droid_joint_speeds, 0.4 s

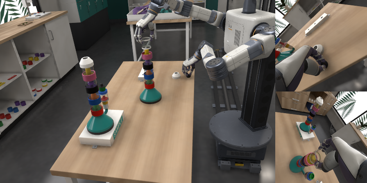R joints 113 -3 -86 41 -98 78 -145, 704 47 371, 0 0 -100, 98 18 0, 43, tips 15 18 124, 24 75 125, 6 76 125, -10 43 56, -22 42 51. L joints 72 8 -95 119 34 -88 84, 378 -116 28, -1 -1 -100, -89 46 0, 6, tips 15 -36 124, 23 -57 126, 6 -57 126, -10 -43 56, -22 -42 51. Torso joints 543. Camera 1014 1243 756, -17 -85 -49, -96 24 -10

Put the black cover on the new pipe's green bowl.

[-0.03, 0.04, -0.02, 0.10, -0.02, -0.03, 0.06, 0.71, 0.000, 0.000, 0.000, 0.000, 0.000, 0.000, 0.000, 0.000, 0.000, 0.000, 0.000, 0.000, 0.000, 0.000, 0.000, 0.00, 0.00, 0.00, 0.00, 0.00, 0.00, 0.00, 1.00, 0.000, 0.000, 0.000, 0.000, 0.000, 0.000, 0.000, 0.000, 0.000, 0.000, 0.000, 0.000, 0.000, 0.000, 0.000, 0.000]
